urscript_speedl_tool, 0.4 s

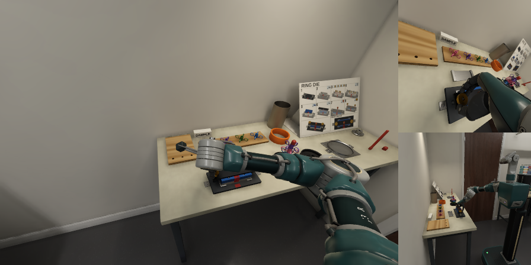R 60 476 360, 0 100 -1, 43 1 90, 25, tips 14 26 125, 24 66 126, 6 67 126, -9 41 57, -22 41 51. Base. Head -11 38. Camera 551, 0 62 79, 100 0 0

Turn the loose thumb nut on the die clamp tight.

speedl(in_tool([-0.001, 0.000, 0.000, 0.00, 0.00, 0.03]), a=5)
rq_move(149)
set_thumb([0.001, -0.017, -0.001])
set_index([-0.002, 0.024, -0.002])
set_middle([0.000, 0.021, -0.001])
set_ring([0.000, -0.001, 0.009])
set_little([-0.001, -0.002, 0.005])
set_base([0.000, 0.000, 0.000])
set_head([0.00, 0.00])
